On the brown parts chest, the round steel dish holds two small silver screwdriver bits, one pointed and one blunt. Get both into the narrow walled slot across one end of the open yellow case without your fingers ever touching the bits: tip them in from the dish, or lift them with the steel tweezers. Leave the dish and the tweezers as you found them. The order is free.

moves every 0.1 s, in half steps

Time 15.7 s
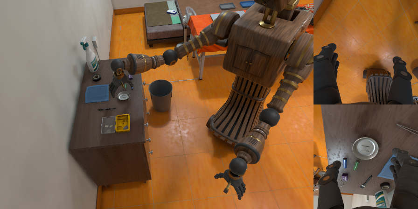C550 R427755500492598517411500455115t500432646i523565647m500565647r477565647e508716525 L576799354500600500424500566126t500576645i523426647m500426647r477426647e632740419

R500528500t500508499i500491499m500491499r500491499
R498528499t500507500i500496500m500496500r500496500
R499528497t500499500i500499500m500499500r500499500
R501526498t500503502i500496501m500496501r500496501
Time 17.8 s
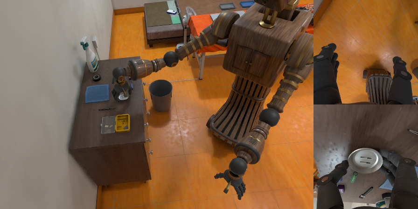C550 R427768499492598517411500455076t500451645i523539647m500544647r477539647e510719525 L576799354500600500424500566126t500576645i523426647m500426647r477426647e632740419

Rt500519498i500491499m500487499r500491499
Rr500491499
Rt500517498i500492498m500486498r500489498
Rm500485498
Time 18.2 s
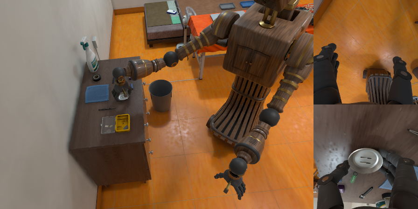C550 R427768499492598517411500455070t500455645i523535646m500542647r477537647e510719525 L576799354500600500424500566126t500576645i523426647m500426647r477426647e632740419

Ri500492499
Ri500493499m500486499
R502496501
R502488501
R501476498
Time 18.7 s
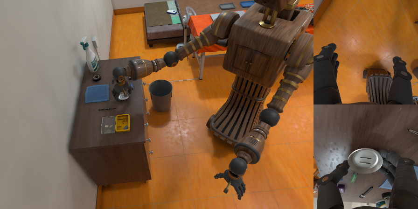C550 R427767499492598517411500455069t500455645i523535646m500542646r477537646e510719525 L575799354500600500424500566126t500576645i523426647m500426647r477426647e632740419

R501464487497502501500
R501460473494504499500
R503470454486508497500t500517498i500492499m500486498r500491499
R503482437478510495500
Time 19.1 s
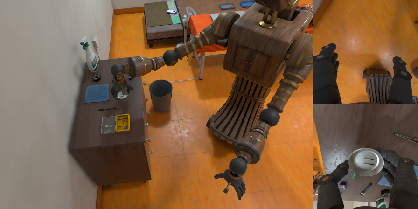C550 R428760493493599512409499458066t500456645i523535646m500540647r477535646e509714522 L576799354500600500424500566126t500576645i523426647m500426647r477426647e632740419

R503488433473510494500t500515498r500492499
R501490432472510496500m500487499
R502492430470510497500t500514499i500493500m500488499r500493500
R504492431469510499500t500513499i500494500
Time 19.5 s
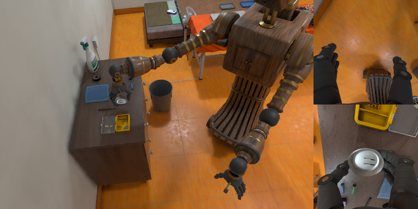C550 R428758480497600495407495465066t500456645i523534646m500540647r477534646e508706518 L575799354500600500424500566126t500576645i523426647m500426647r477426647e632740419

R503492433467512498500
R503494433467512498500t500512499r500494499
R502494435464510499500m500489499
R503496437463510500500t500511499
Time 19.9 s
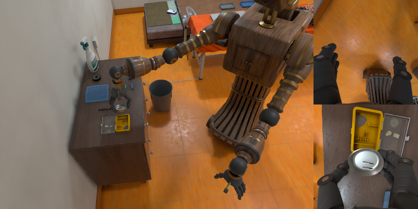C550 R429757464497596471404489475066t500456645i523534647m500540647r477534647e508707517 L575799354500600500424500566126t500576645i523426647m500426647r477426647e632740419

R502498442462510502500i500495499
R503504449464510503500
R503506461467508502500r500495499
R503504474470504501500
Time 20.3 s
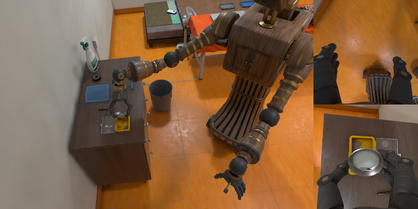C550 R429757451493585447402483486067t500456645i523534647m500540647r477534647e510717521 L576799354500600500424500566126t500576645i523426647m500426647r477426647e632740419

R502502488478502502500
R502500496488502500500
R502500501493500501500
hold
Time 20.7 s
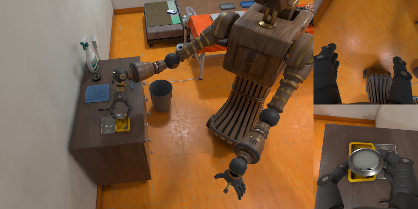C550 R429758449491577436402481490067t500456645i523534647m500540647r477534647e511722524 L576799354500600500424500566126t500576645i523426647m500426647r477426647e632740419

hold
R500498500
hold
R501500498495498497500
